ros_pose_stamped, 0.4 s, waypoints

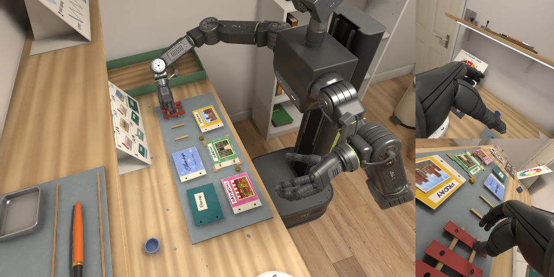R 577 -219 59, 0 6 -100, 1 100 6, 27, tips 13 19 104, 20 59 105, 5 60 105, -8 34 56, -18 33 50. L 397 454 410, 72 -56 -41, -64 -76 -8, 81, tips 13 10 103, 18 -89 104, 3 -90 105, -11 -90 102, -24 -88 86. Base. Camera 625 745 946, -13 -63 -76, -95 29 -7
right_pose: {position: {x: 0.5770, y: -0.2194, z: 0.0595}, orientation: {x: -0.004, y: -1.000, z: -0.029, w: 0.001}}
right_gripper: {position: 0.0273}
right_thumb: {thumb_x: 0.0125, thumb_y: 0.0194, thumb_z: 0.1043}
right_index: {index_x: 0.0197, index_y: 0.0590, index_z: 0.1050}
right_middle: {middle_x: 0.0051, middle_y: 0.0596, middle_z: 0.1049}
right_ring: {ring_x: -0.0084, ring_y: 0.0338, ring_z: 0.0556}
right_little: {little_x: -0.0179, little_y: 0.0328, little_z: 0.0503}
left_pose: {position: {x: 0.3971, y: 0.4545, z: 0.4102}, orientation: {x: 0.782, y: -0.308, z: 0.520, w: 0.153}}
left_gripper: {position: 0.0806}
left_thumb: {thumb_x: 0.0127, thumb_y: 0.0103, thumb_z: 0.1033}
left_index: {index_x: 0.0177, index_y: -0.0890, index_z: 0.1043}
left_middle: {middle_x: 0.0033, middle_y: -0.0895, middle_z: 0.1053}
left_ring: {ring_x: -0.0105, ring_y: -0.0901, ring_z: 0.1021}
left_little: {little_x: -0.0237, little_y: -0.0879, little_z: 0.0857}
base: {forward: 0.0000, left: 0.0000, turn_left: 0.000}

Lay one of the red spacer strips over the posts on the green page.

right_pose: {position: {x: 0.5701, y: -0.2225, z: 0.0310}, orientation: {x: 0.003, y: -1.000, z: -0.026, w: -0.001}}
right_thumb: {thumb_x: 0.0127, thumb_y: 0.0191, thumb_z: 0.1043}
right_index: {index_x: 0.0197, index_y: 0.0597, index_z: 0.1051}
right_middle: {middle_x: 0.0051, middle_y: 0.0591, middle_z: 0.1053}
right_little: {little_x: -0.0177, little_y: 0.0328, little_z: 0.0505}
left_pose: {position: {x: 0.3969, y: 0.4548, z: 0.4102}, orientation: {x: 0.782, y: -0.308, z: 0.520, w: 0.153}}
left_thumb: {thumb_x: 0.0126, thumb_y: 0.0103, thumb_z: 0.1033}
left_ring: {ring_x: -0.0106, ring_y: -0.0901, ring_z: 0.1021}
base: {forward: 0.0000, left: 0.0001, turn_left: 0.000}
